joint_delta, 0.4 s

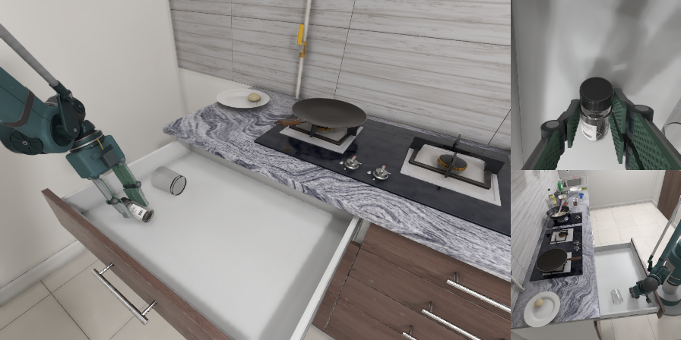R joints -34 28 146 -20 98 114, 622 272 806, 7 -36 -93, 99 15 1, 41. Torso joints 69. Camera 304 -317 1359, 71 38 -59, 49 -87 3

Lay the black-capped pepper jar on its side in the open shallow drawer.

R473532512444542510527
